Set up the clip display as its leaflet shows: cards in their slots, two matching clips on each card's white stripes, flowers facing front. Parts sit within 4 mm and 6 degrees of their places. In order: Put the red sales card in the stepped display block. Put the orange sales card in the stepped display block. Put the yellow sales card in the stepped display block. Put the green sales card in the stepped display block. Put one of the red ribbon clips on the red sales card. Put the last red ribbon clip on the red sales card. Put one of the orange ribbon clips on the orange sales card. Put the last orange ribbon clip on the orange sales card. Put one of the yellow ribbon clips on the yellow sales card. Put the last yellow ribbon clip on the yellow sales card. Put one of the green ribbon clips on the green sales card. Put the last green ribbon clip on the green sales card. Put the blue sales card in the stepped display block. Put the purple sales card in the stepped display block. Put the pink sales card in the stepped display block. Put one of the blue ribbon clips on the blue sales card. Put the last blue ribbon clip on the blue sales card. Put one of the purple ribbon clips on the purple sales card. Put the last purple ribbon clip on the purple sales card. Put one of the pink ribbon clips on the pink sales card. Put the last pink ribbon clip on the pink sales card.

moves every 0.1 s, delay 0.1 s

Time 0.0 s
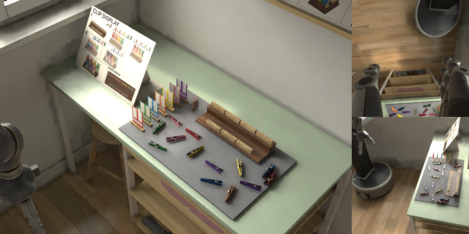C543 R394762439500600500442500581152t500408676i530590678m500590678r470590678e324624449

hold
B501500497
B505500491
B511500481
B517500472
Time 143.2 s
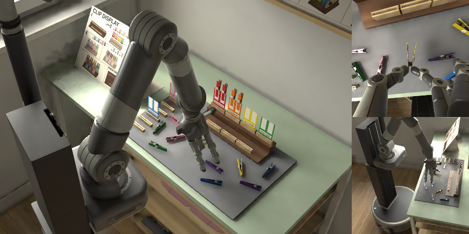C543 R516815551506599516549511414004t500484675i530607670m500511677r470607670e484660502

R519485507511513510500t500517493i500491504m500476488r500491504e518501473
R522482508512516513500t500518491i500494503m500473485r500493504e518503474
R525479510514518516500i500495502e521506473
R527477511514518518500t500519491m500472485e523509474
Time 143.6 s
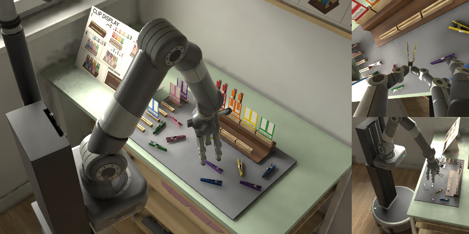C543 R524808555496595531527531409003t500485675i530597675m500511677r470597675e490660491

R527477511513518520500
R526478511512518521500
R527479511511517521500
R527479510510515522500
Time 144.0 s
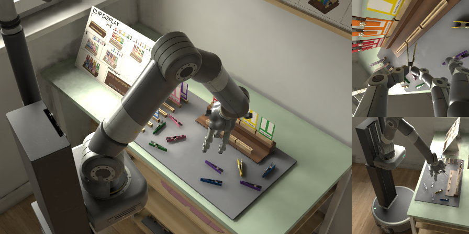C543 R535797560482584551490550414002t500485675i530595676m500511677r470595677e499664482

R526479510510515524500
R526480511509514525500
R526480511508513525500
R526480511507511526500
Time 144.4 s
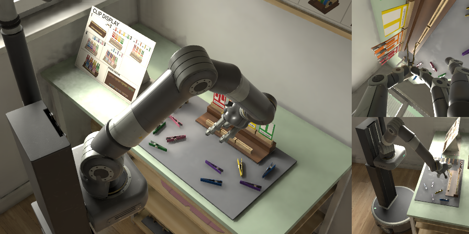C543 R546787565469567567453551428002t500485675i530595676m500511677r470595677e509672479

R526480511507510526500e528529493
R526480511506509527500
R525481511506508528500
R524485512505507528500
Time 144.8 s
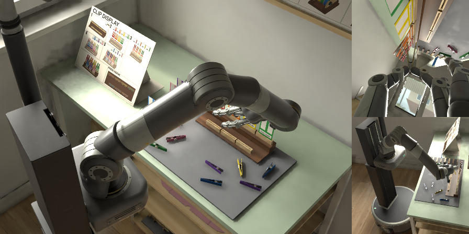C543 R557777570458546579426533441002t500485675i530595676m500511677r470595677e521683477

R524491512505505528500
R522499511504503526500
R519506509503502522500
R511509505502502513500
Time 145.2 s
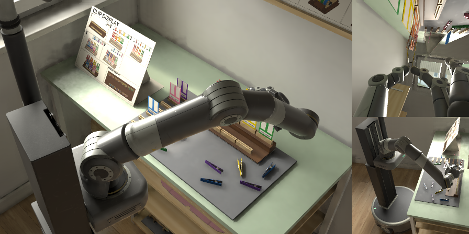C543 R568772575451521584414503449002t500485675i530595676m500511677r470595677e531700479

R504510502501501506500
R500506501t500516493m500476488r500499500
Rt500511496i500498501m500484493r500498500
Rt500508497m500489495
